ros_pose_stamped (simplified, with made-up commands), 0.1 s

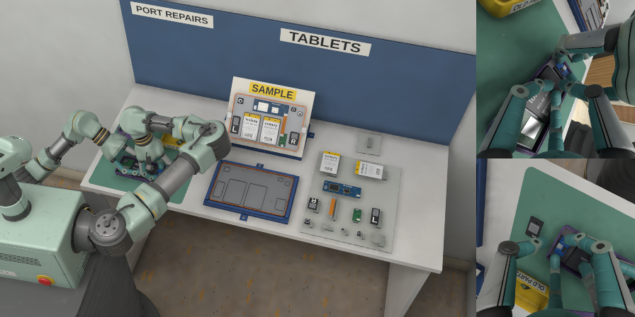R 425 -214 26, -6 -26 -96, 18 95 -27, 31, tips 0 -22 145, 23 11 146, -21 11 146. L 432 -149 25, -17 -79 -59, -14 -57 81, 10, tips 0 15 147, 11 -6 146, -11 -6 146. Base. Camera -597 -644 1499, 60 10 -79, 17 -99 0
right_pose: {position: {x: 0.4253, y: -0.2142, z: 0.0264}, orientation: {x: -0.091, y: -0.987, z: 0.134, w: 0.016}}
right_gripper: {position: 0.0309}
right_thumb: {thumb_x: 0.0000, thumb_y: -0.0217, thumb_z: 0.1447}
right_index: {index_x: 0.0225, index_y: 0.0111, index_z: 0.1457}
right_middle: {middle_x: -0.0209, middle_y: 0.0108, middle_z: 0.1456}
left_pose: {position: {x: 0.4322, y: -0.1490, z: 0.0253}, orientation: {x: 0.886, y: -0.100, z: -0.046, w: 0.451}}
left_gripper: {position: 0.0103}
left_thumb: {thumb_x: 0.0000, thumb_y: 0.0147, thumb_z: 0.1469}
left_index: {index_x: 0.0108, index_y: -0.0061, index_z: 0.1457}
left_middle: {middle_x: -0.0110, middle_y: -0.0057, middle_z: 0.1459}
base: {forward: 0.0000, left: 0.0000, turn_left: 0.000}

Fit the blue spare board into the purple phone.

right_pose: {position: {x: 0.4261, y: -0.2147, z: 0.0221}, orientation: {x: -0.091, y: -0.987, z: 0.134, w: 0.017}}
right_gripper: {position: 0.0159}
right_thumb: {thumb_x: 0.0000, thumb_y: -0.0221, thumb_z: 0.1446}
right_index: {index_x: 0.0181, index_y: 0.0106, index_z: 0.1443}
right_middle: {middle_x: -0.0169, middle_y: 0.0100, middle_z: 0.1441}
left_pose: {position: {x: 0.4334, y: -0.1479, z: 0.0118}, orientation: {x: 0.890, y: -0.095, z: -0.048, w: 0.444}}
left_gripper: {position: 0.0463}
left_index: {index_x: 0.0254, index_y: -0.0304, index_z: 0.1516}
left_middle: {middle_x: -0.0230, middle_y: -0.0305, middle_z: 0.1509}
base: {forward: 0.0000, left: -0.0001, turn_left: 0.000}
